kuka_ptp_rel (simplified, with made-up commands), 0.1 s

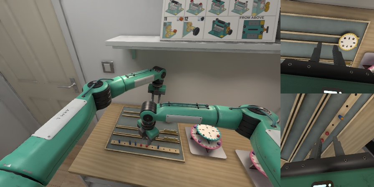R joints 84 16 -93 105 83 -86 -46, 484 31 83, 0 1 -100, -70 -71 0, 30. L joints 91 2 -92 46 92 -89 39, 756 -2 147, 0 0 -100, -9 -100 0, 30. Torso joints 657. Base. Camera 145 13 608, 82 13 -55, 15 -99 0

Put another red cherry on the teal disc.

R: PTP_REL {A1 -0.72, A2 -0.02, A3 -0.67, A4 -0.25, A5 -0.88, A6 0.67, A7 -0.10}
L: PTP_REL {A1 -0.42, A2 0.00, A3 -0.16, A4 0.00, A5 -0.18, A6 0.42, A7 0.00}
SET_torso({t1 5.8})
